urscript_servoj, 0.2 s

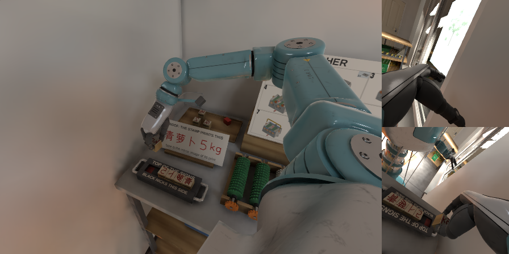R joints 105 70 -110 101 125 -58 -77, 445 -301 145, 14 0 -99, -2 100 0, 14, tips 15 26 124, 16 65 125, 7 44 63. L joints -29 5 -20 131 97 68 -32, 345 297 83, 92 16 -35, 12 -98 -16, 96, tips 15 12 123, 21 -106 124, 4 -106 125. Torso joints 343. Base. Head -50 41. Camera 110 -65 548, 48 -59 -65, -77 -64 0
servoj([1.8376, 1.2275, -1.9164, 1.7581, 2.1820, -1.0094, -1.3515]) # right
rq_move(219) # right
set_thumb([0.015, 0.026, 0.124]) # right
set_index([0.016, 0.065, 0.125]) # right
set_middle([0.007, 0.044, 0.063]) # right
servoj([-0.4996, 0.0848, -0.3514, 2.2783, 1.6940, 1.1829, -0.5529]) # left
rq_move(0) # left
set_thumb([0.015, 0.012, 0.123]) # left
set_index([0.021, -0.106, 0.124]) # left
set_middle([0.004, -0.106, 0.125]) # left
set_torso([0.343])
set_base([0.000, 0.000, 0.0000])
set_head([-0.8804, 0.7087])

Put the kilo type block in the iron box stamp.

servoj([1.7604, 1.1399, -1.9632, 1.7201, 2.2261, -0.9810, -1.5421]) # right
rq_move(255) # right
set_thumb([0.017, 0.045, 0.118]) # right
set_index([0.019, 0.046, 0.119]) # right
set_middle([0.007, 0.045, 0.063]) # right
servoj([-0.4998, 0.0852, -0.3514, 2.2778, 1.6940, 1.1826, -0.5520]) # left
set_base([0.000, 0.000, -0.0003])
set_head([-0.8785, 0.7094])
